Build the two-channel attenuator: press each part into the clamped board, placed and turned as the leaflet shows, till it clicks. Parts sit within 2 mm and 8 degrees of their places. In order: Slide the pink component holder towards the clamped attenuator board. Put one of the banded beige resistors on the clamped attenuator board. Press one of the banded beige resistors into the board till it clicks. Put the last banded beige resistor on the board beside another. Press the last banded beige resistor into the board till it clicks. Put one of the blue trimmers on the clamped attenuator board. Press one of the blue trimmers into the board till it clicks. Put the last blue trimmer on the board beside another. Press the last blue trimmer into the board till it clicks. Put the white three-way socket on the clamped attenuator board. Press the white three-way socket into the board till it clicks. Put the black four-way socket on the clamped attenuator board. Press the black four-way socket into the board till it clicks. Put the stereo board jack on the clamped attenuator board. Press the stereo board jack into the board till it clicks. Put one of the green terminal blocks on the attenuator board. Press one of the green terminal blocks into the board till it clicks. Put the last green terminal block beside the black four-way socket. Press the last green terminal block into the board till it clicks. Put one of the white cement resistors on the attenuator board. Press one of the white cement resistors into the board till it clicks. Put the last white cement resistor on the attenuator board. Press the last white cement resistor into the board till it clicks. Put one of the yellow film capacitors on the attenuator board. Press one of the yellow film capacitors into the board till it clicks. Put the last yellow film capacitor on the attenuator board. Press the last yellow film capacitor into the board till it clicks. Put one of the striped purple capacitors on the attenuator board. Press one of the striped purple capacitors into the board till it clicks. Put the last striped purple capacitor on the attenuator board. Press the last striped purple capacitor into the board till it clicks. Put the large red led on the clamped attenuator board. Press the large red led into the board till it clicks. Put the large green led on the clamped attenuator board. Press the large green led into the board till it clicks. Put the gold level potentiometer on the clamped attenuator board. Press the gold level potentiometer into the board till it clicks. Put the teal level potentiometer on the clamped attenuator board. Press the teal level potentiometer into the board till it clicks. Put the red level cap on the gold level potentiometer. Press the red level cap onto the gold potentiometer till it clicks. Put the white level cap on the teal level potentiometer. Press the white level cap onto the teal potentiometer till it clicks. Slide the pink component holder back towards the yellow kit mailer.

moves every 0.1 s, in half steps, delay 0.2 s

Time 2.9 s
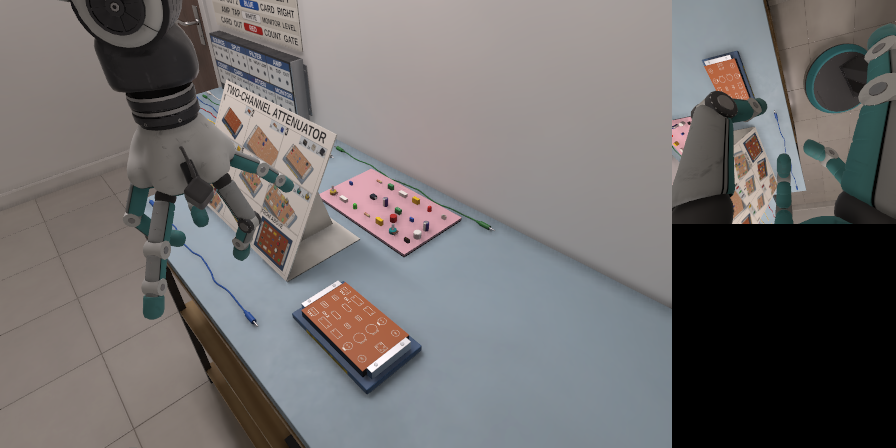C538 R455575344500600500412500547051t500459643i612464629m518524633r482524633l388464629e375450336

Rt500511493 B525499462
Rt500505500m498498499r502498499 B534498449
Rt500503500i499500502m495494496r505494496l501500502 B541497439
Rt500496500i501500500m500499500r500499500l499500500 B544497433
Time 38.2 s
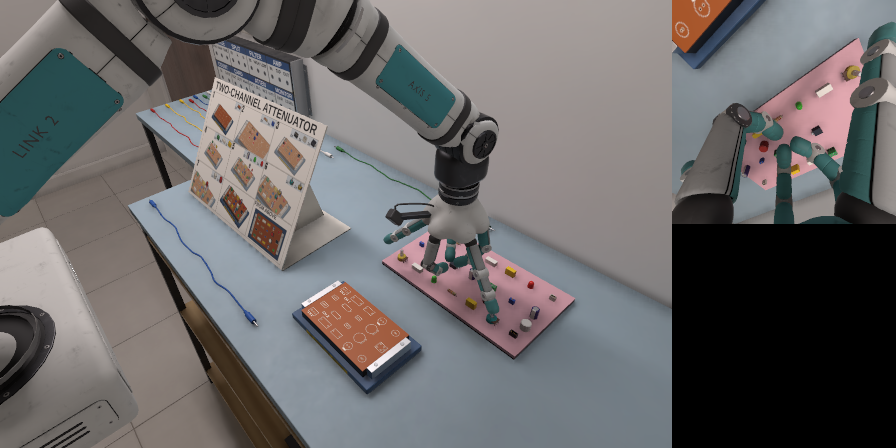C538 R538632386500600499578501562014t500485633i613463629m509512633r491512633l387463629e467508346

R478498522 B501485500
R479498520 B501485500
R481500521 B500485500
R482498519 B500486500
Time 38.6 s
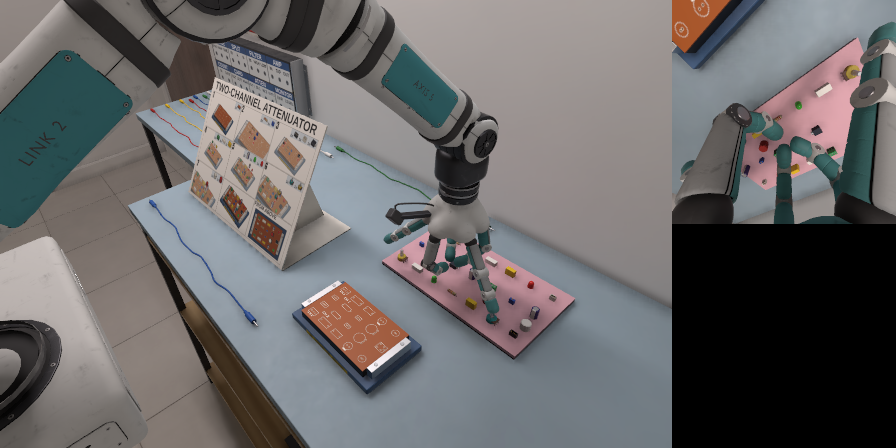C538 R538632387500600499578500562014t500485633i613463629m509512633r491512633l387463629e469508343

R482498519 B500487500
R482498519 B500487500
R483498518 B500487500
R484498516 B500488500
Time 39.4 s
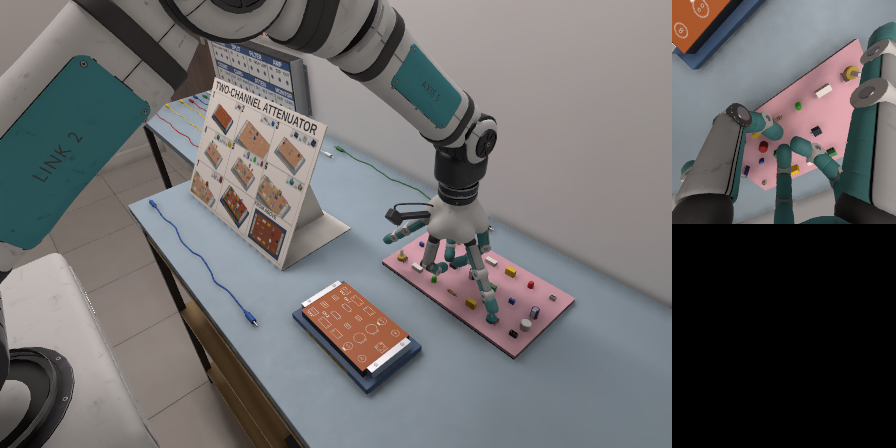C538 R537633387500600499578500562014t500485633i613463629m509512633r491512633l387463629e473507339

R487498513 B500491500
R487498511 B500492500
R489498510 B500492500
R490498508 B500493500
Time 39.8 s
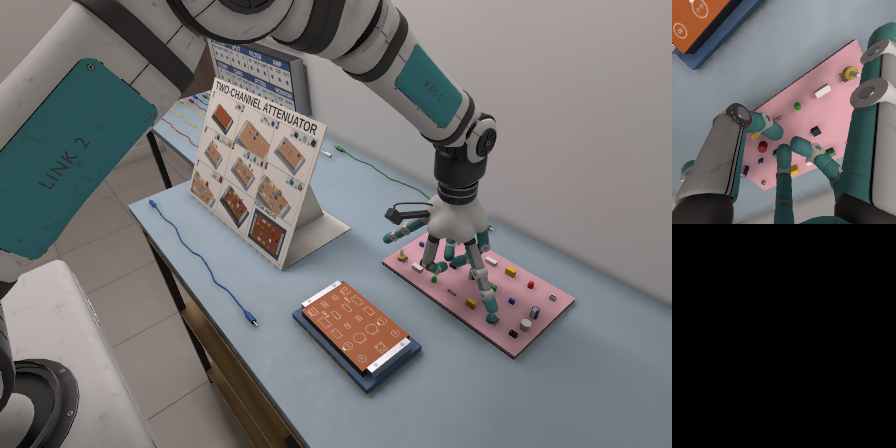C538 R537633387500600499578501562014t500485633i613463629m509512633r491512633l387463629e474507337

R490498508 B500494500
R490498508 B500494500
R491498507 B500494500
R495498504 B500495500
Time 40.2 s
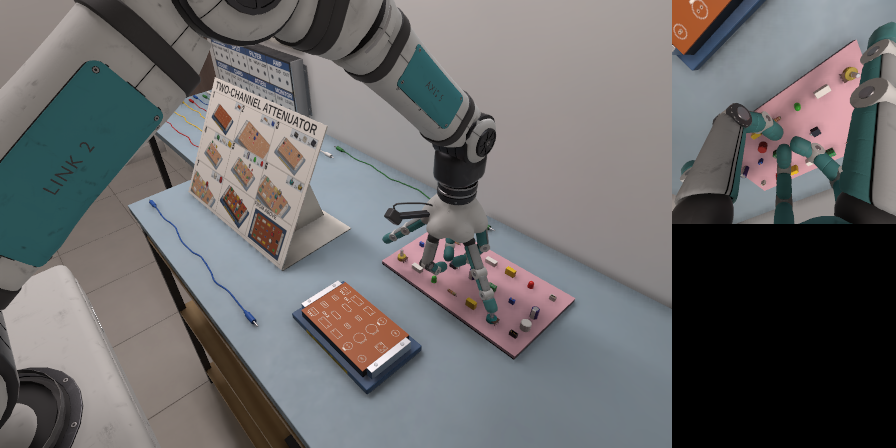C538 R537633387500600499578501562014t500485633i613463629m509512633r491512633l387463629e475507336

R496498502 B500497500
R495498501 B500498500
R495498501 B501498500
hold
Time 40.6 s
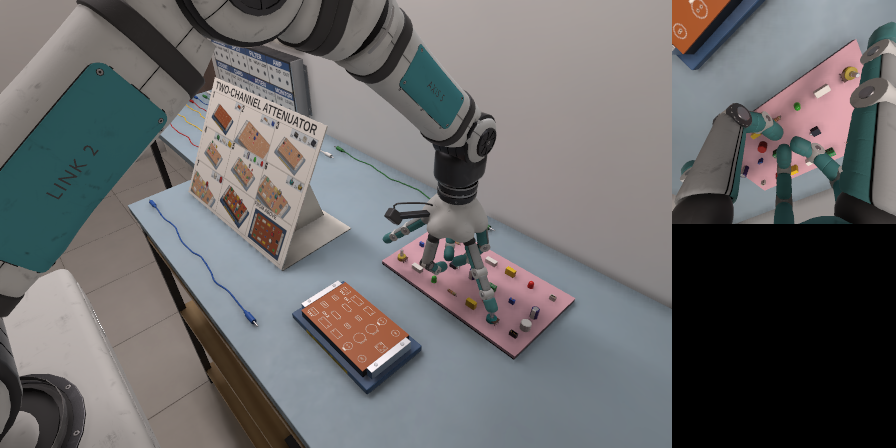C538 R537633387500600499578501562014t500485633i613463629m509512633r491512633l387463629e476507335

R500498500
hold
hold
hold
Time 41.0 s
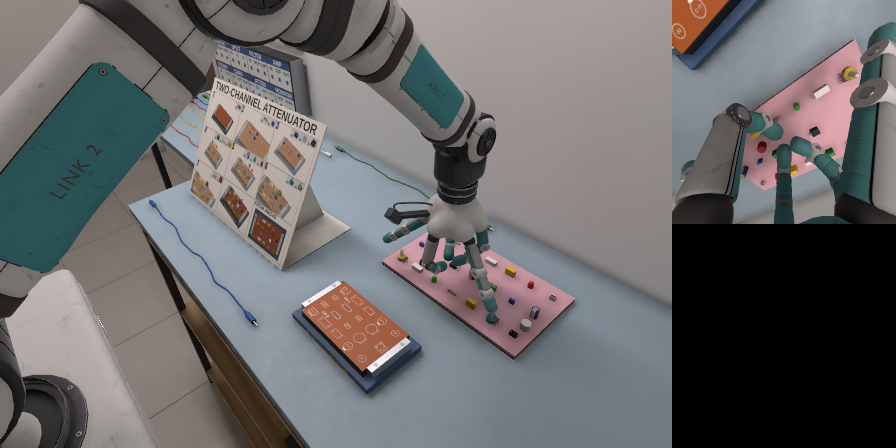C538 R537633387500600499578501562014t500485633i613463629m509512633r491512633l387463629e476507335

hold
R499496497e498504499
Re497508498
Re494514494
Re492518493
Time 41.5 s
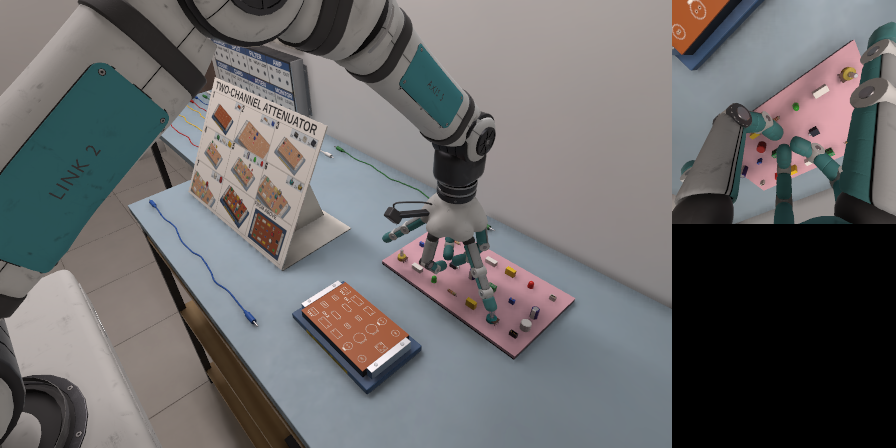C538 R537632387500600499578501562014t500485633i613463629m509512633r491512633l387463629e475507335

Re492520493
Re492520493
R501498498e494520494
Re496518495
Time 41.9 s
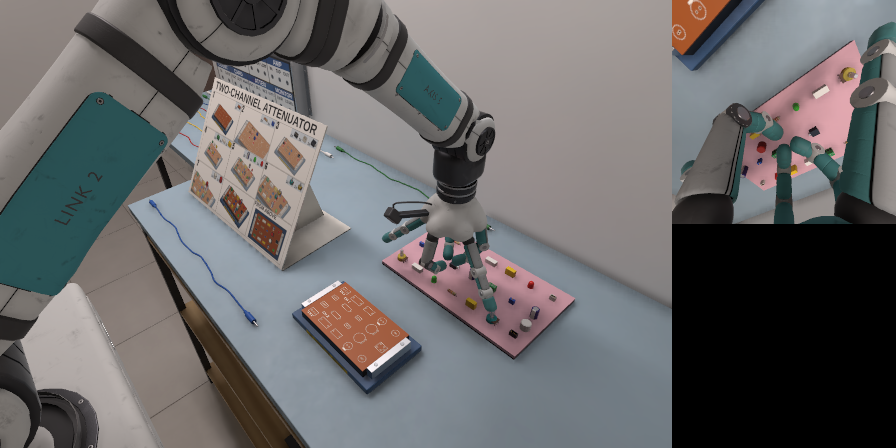C538 R537632387500600499578500562014t500485633i613463629m509512633r491512633l387463629e473511333

R499498497
hold
hold
hold
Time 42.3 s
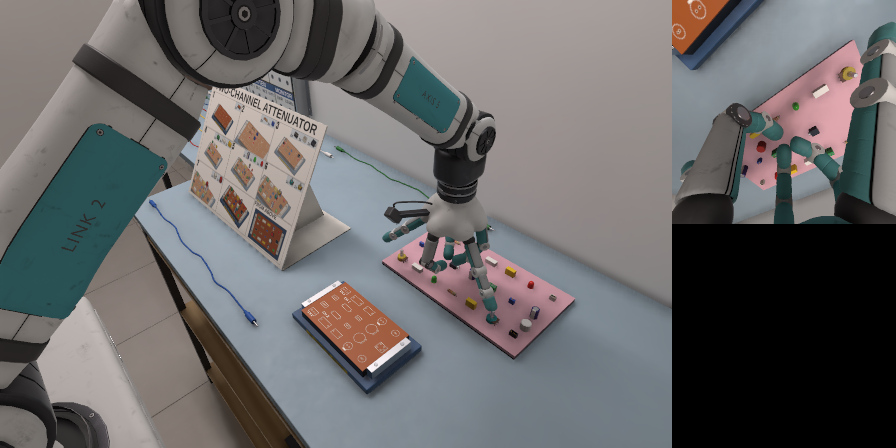C538 R537632387500600499578500562014t500485633i613463629m509512633r491512633l387463629e472513332

hold
R506504490
R511512481
R512524479502502501500
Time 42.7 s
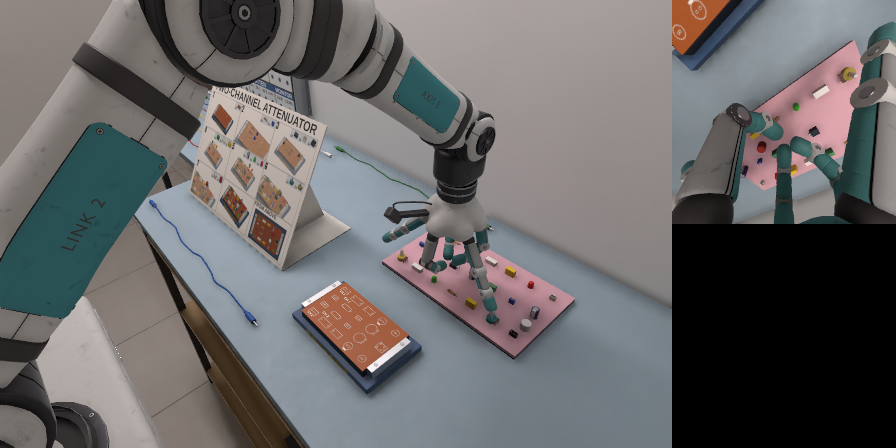C538 R537633387500600499578501562014t500485633i613463629m509512633r491512633l387463629e473513332

R509534484
R505530491
R500520496501500498500
hold
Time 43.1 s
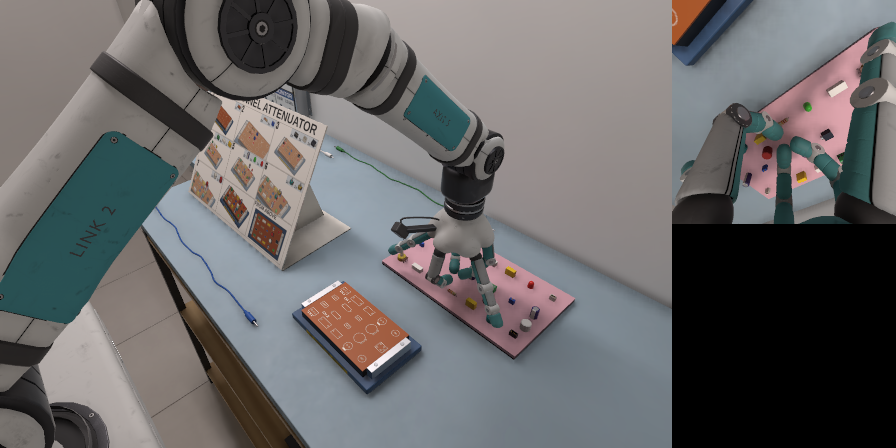C538 R540639384499600500579501562014t500485633i613463629m509512633r491512633l387463629e476516332

R499500497
hold
hold
hold
hold
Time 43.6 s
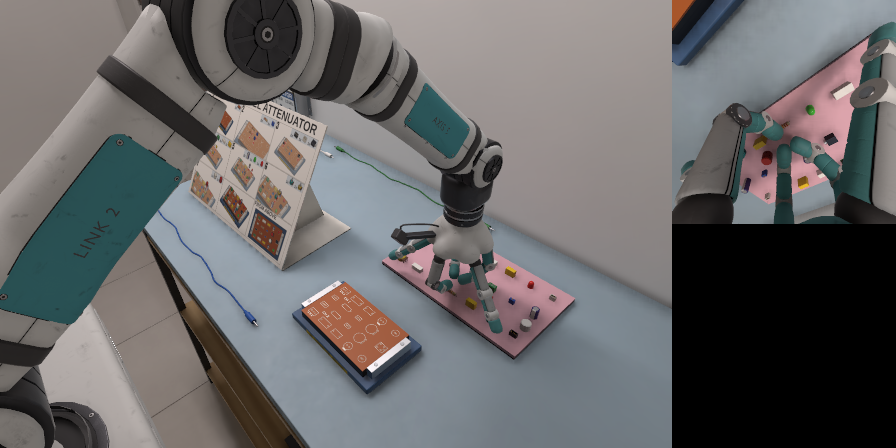C538 R540641384500600500579500562014t500485633i613463629m509512633r491512633l387463629e476516333

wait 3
R501508498
R501516498
R499522497
R499520497
R499514497
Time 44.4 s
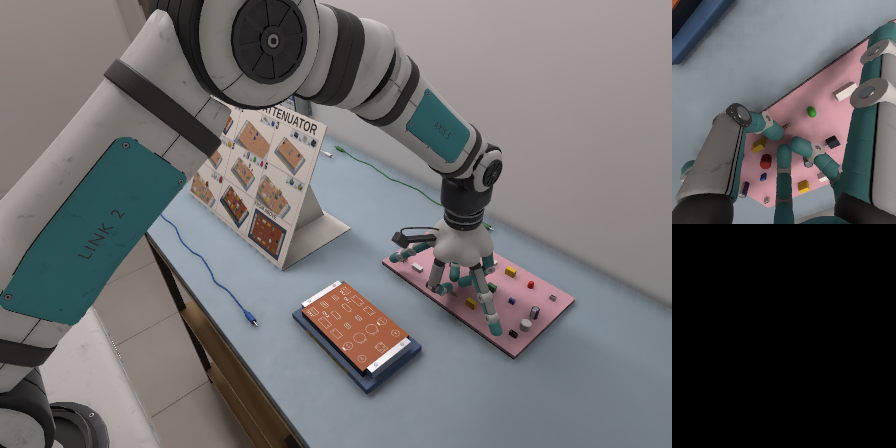C538 R540643384500600500579500562014t500485633i613463629m509512633r491512633l387463629e477518333

R499508497
hold
hold
Rt500502500m498498500r501498500
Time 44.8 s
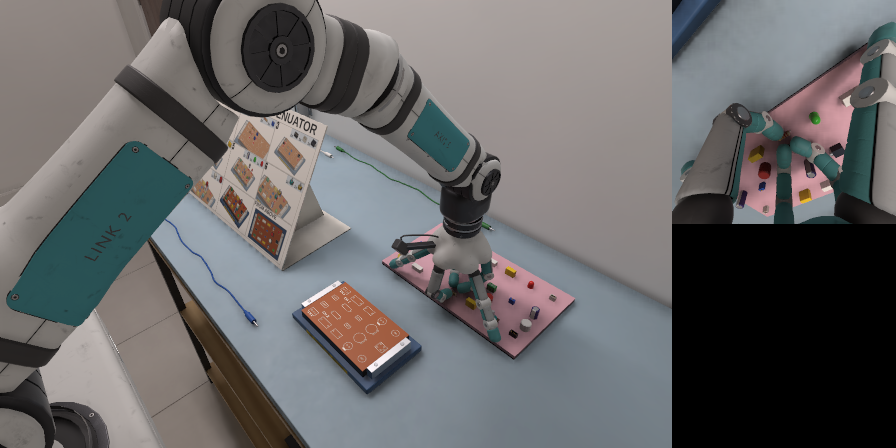C538 R540646384500600500579500562014t500485633i613463629m509512633r491512633l387463629e478519334

Rt500505500m497496500r503496500
Rm496496500r503496500
Rt500505500m496495499r503495499
Rt500505500m496495499r504495499
Rt500505500m496495501r505495500
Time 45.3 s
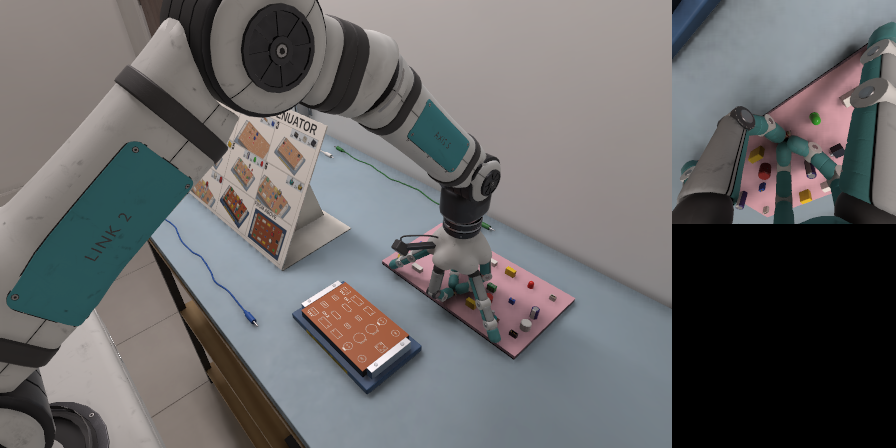C538 R540646384500600500579500562005t500490633i613463629m507508634r493509634l387463629e478519334

Rt500501499i499500501m498498498r502499498l501500501
Ri498501502l502501502
Rt500501497i497501503m498498495l503501503
hold
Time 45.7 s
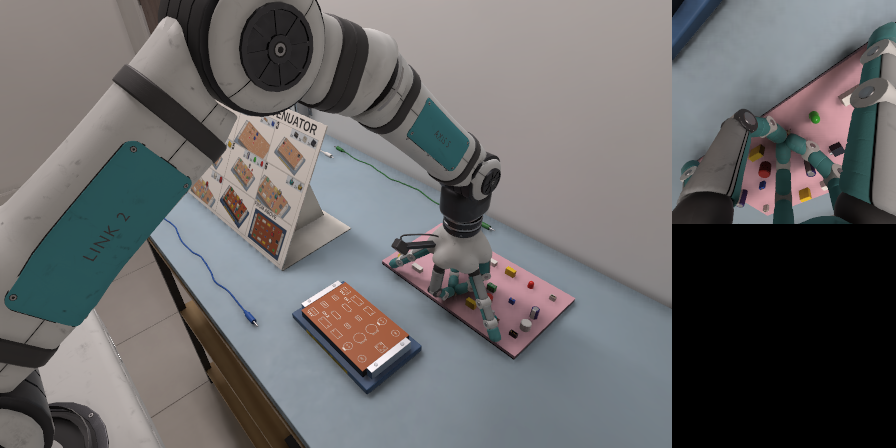C538 R540646384500600500579500562004t500490633i613463629m506508635r493508635l387463629e478519334

hold
hold
R498482499
R497466498
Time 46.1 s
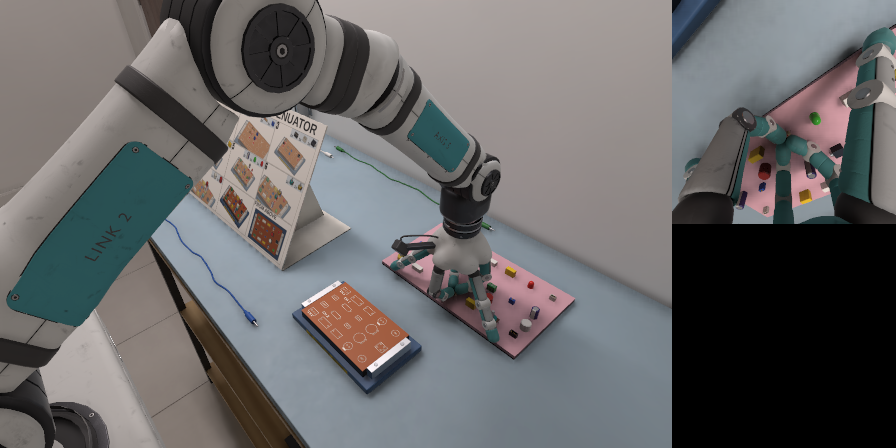C538 R540646384500600500579500562005t500490632i610464632m506508634r493508634l390464632e478519334

R490456497i499500501m498498498l501500501
R484454495
R475458492
R462464489
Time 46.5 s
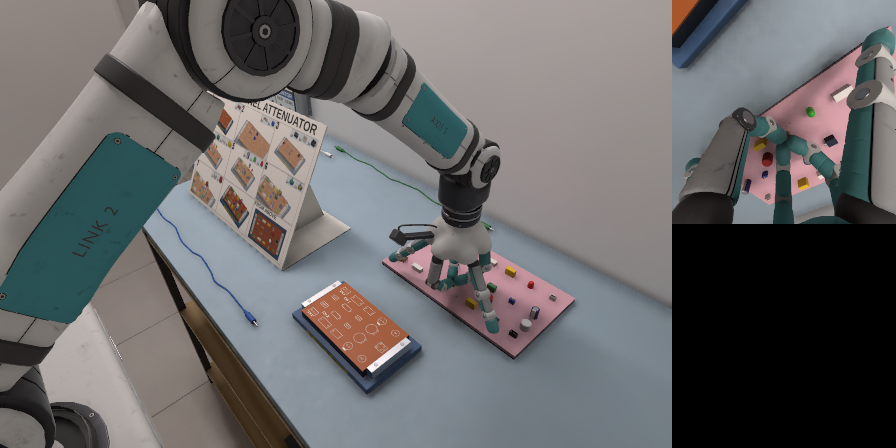C538 R538638383500600500579500562004t500490632i610464632m506508634r493508634l390464632e474514332

R452470488
R444478485
R434484482
R423490480500500500500
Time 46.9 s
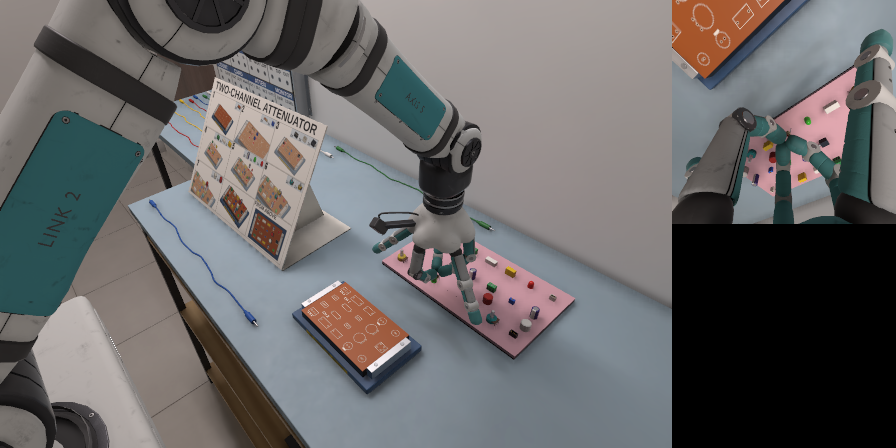C538 R528632381500600500579500562004t500490632i609464633m506508634r493508634l391464633e467506329

R409496477
R399500475
R401504474502502501500
R414508477
